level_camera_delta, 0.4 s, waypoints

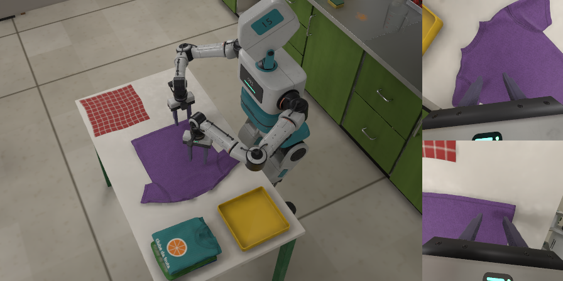R -157 1698 1543, 0 100 0, 89 0 46, 60. L -73 1670 1269, -3 100 -6, -97 -1 23, 59. Base. Camera 2557, 0 77 64, 100 1 0

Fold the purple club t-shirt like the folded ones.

R518503516500500500481 L568503519504467499486 B500500500
